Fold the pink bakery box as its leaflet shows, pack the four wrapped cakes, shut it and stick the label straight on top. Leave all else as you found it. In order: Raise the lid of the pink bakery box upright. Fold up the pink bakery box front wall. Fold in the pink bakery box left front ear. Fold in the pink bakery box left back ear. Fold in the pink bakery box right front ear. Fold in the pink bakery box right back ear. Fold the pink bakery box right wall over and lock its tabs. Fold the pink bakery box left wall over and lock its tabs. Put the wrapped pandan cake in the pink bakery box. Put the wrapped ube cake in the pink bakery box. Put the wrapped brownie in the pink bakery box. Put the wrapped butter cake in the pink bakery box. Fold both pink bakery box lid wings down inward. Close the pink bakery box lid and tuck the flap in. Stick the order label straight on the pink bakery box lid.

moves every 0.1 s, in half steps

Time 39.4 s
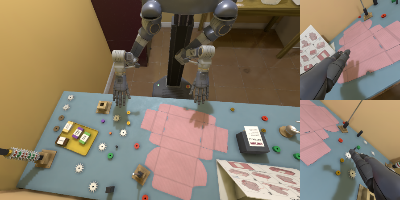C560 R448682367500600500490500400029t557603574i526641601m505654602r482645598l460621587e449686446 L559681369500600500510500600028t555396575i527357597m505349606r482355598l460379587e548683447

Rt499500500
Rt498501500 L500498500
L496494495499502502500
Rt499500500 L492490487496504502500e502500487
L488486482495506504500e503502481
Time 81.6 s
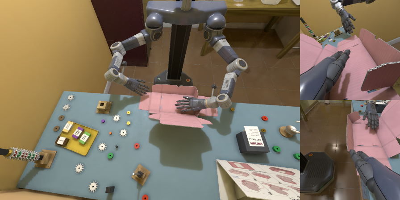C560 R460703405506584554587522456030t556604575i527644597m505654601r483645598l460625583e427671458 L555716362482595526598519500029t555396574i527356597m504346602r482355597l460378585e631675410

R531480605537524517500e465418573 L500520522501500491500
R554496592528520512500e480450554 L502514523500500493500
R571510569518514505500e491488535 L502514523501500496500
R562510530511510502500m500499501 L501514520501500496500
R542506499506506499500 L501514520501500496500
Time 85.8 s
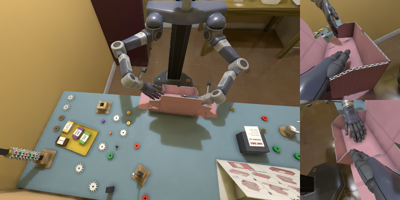C560 R486700393516571568574538444029t556604575i527643597m505653602r483645598l460625583e433658443 L555723369488597521599512499029t555396574i527356597m504347602r482355597l460378585e636679413

R389512464461484512500e483486525 Lm499503503
R381516462454480515500e483490525
R387518449455482513500e491498513
R414516428460484517500e508496484 Lm499503504
R449514403467486524500e532486452
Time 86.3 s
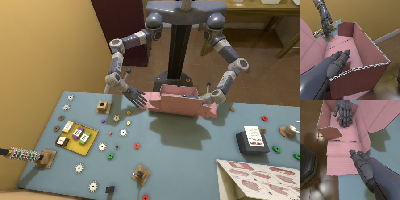C560 R457705376495593536578526443029t556604575i527643597m505653602r483645598l460625583e431656447 L555723369489597521599512499029t555396574i527356597m504347602r482355597l460378585e636679413

R490510400477490523500
R528510418488496514500
R539510449
R525506481 Lm499503503
R508500498
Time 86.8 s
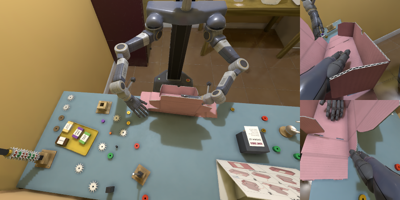C560 R461707360486595529577528444029t556604575i527643597m505653602r483645598l460625583e441655434 L555723369488597521599512499029t555396574i527356597m504347602r482355597l460378585e636679414

hold
R502498501 Lr501506507
R513500513
R535502538 Lm500503503
R545498562502506501500e462494547
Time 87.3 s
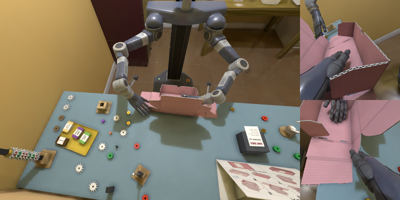C560 R465708365486595529577529443029t556604575i526643597m505653602r483645598l460625583e438656437 L555723369488597521599512499029t555396574i527356597m505347602r483355597l460378585e636679414

R544490578502516504500
R548486583504524505500 Lr500506506
R561484577506526506500 Lm498502503
R577484561506524506500i502500500e494472513 Lr499506506
R591488540506524506500e512464486
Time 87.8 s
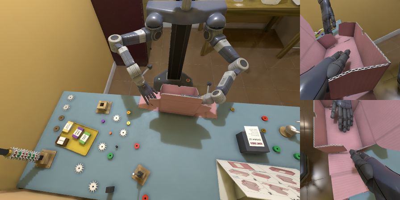C560 R482704385488593536560535429029t556604575i526643597m505653602r483645598l460625583e429650450 L555723369488597521599512499029t555396574i527356597m505347603r483355597l460378585e636679414

R595492516503524507500e526466465 Lm498502502r499506507
R595498499500524507500i502501500e538470451 Lr498506507
R583500481496522509500 Lm497502502
R567502465493518510500m500501499
R548504460493514510500i499499500 Lr498507507
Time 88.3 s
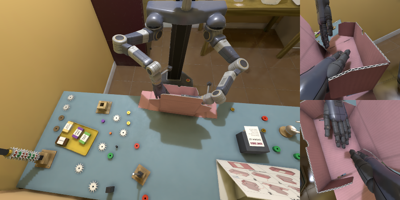C560 R504704380487592536541538417029t556604575i528644597m504652603r483645598l460625583e440642437 L555724369488597521599512499029t555396574i527356597m505347602r483355597l460378585e636679413

R531506468494510508500i499500499
R514504483i499500500
R502500497r500501498 Lr498506506
R484496516501496496500
R462490539505488489500r499502497 Lr499507506
